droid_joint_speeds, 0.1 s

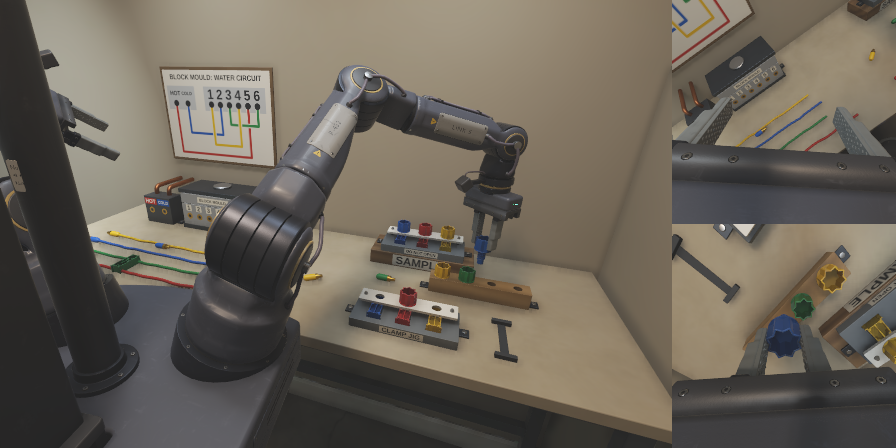R joints 4 57 -81 68 50 75 -20, 447 -568 156, 1 0 -100, 77 63 1, 33. L joints -1 -41 -11 134 14 41 100, 313 238 368, 74 -37 -57, -63 -69 -37, 110. Torso joints 558. Base. Camera -327 -375 491, 91 17 -38, 19 -98 2

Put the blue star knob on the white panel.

[-0.69, -0.44, 0.14, 0.91, -0.46, -0.54, -1.60, 1.00, 0.00, 0.00, 0.00, 0.00, 0.00, 0.00, 0.00, 0.00, 0.001, 0.000, 0.000, 0.00]
